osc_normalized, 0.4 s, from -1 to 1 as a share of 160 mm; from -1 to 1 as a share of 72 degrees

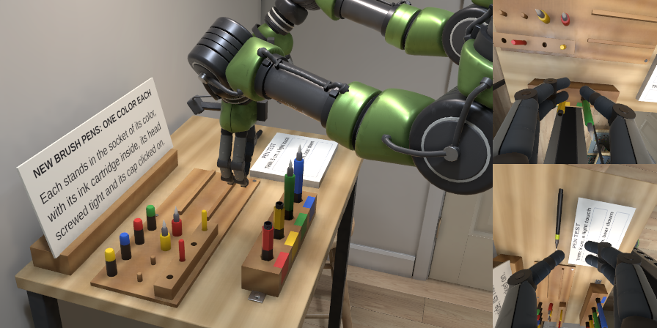R 526 -332 139, 0 1 -100, -97 -25 0, 30, tips 0 -24 145, 12 23 147, -12 23 146. L 471 5 130, 0 -1 -100, 0 -100 1, 15, tips 0 16 145, 12 -16 146, -12 -16 146. Base. Camera 193 777 585, 29 -83 -47, -94 -33 1

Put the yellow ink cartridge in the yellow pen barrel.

[0.000, 0.000, 0.000, 0.000, 0.000, 0.000, 0.52, 0.000, 0.000, 0.000, 0.000, 0.000, 0.000, 0.000, 0.000, 0.000, 0.227, 0.117, -0.187, 0.050, -0.007, 0.150, 0.72, 0.000, 0.000, 0.000, 0.000, 0.000, 0.000, 0.000, 0.000, 0.000, 0.000, 0.000, 0.000]
